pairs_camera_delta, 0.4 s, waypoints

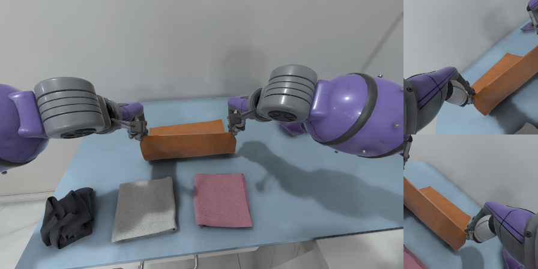R 89 -14 475, -2 63 77, -24 -75 61, 0, tips 14 41 125, 22 49 125, 5 49 126, -12 47 122. L -161 5 454, 0 62 78, -4 78 -62, 0, tips 12 -45 124, 23 -54 127, 3 -46 123, -13 -47 122. Base. Head -6 46. Camera 1271, 0 -70 -72

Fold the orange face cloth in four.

R: position x=-6 y=-25 z=+25 rotation rx=-3.5 ry=+0.0 rz=-1.4 grip=+1 thumb thumb_x=+5 thumb_y=+35 thumb_z=-18 index index_x=-4 index_y=-20 index_z=-9 middle middle_x=+0 middle_y=-12 middle_z=-7 ring ring_x=+0 ring_y=+1 ring_z=+0 | L: position x=-5 y=-24 z=+22 rotation rx=-3.9 ry=-0.4 rz=-0.4 thumb thumb_x=+6 thumb_y=-31 thumb_z=-16 index index_x=-5 index_y=+24 index_z=-11 middle middle_x=+1 middle_y=+6 middle_z=-3 ring ring_x=+0 ring_y=+0 ring_z=+0 | base forward=+0 left=+0 turn_left=+0.0 | head pan=-0.1 tilt=+0.0
